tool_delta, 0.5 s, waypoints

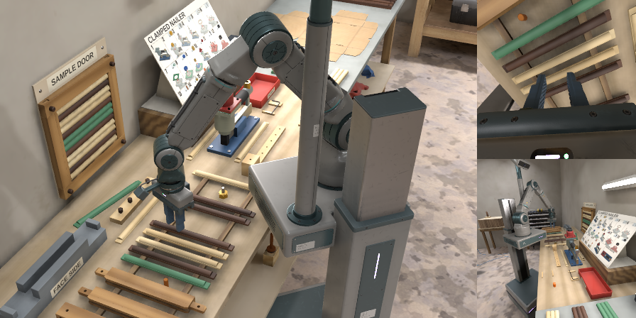R -169 1050 1151, 0 100 0, -69 0 72, 30. Base. Camera 1179, 0 59 81, 100 1 0

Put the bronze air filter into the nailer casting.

R586443548500500474500 B500500500
